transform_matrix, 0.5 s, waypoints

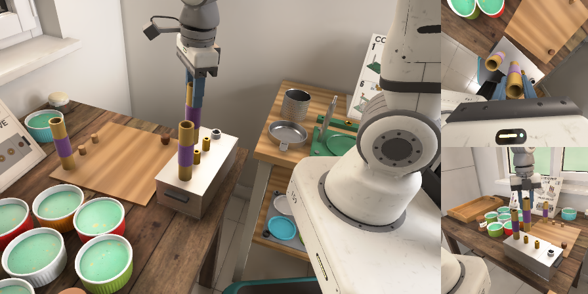R 379 -212 235, 1 -1 -100, 30 -95 1, 30. Base. Camera 418 365 561, -15 -77 -62, -99 12 9
matrix: 0.954 0.298 0.011 0.379 0.298 -0.954 -0.008 -0.212 0.008 0.011 -1.000 0.235; gripper: 0.030
base: 0.000 0.000 0.000

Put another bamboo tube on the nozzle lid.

matrix: 0.956 0.294 0.010 0.365 0.294 -0.956 -0.007 -0.207 0.007 0.009 -1.000 0.228; gripper: 0.000
